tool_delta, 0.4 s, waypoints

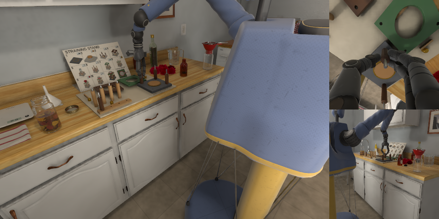R -176 411 1161, -1 100 0, 11 0 99, 17, tips 0 -20 177, 15 19 178, -15 19 178. Base. Camera 1426, -1 52 86, 100 2 0

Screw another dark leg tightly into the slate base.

R500500501500500509484t500514495i500489496m500491497 B500500500
